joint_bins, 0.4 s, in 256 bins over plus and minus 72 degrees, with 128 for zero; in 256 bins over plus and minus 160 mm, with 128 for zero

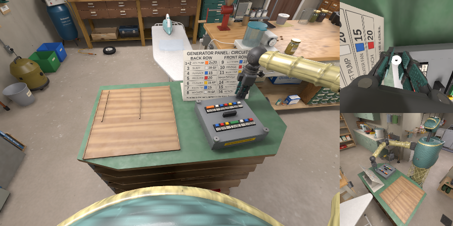R joints 95 57 76 89 -87 -80 131, 807 -425 971, 0 0 -100, -99 17 0, 23. Torso joints 720. Base. Head -1 48. Camera 130 -3 1567, 67 -1 -74, -2 -100 0

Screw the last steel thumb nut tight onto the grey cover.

128 128 128 128 128 128 174 27 128 128 128 128 128 128
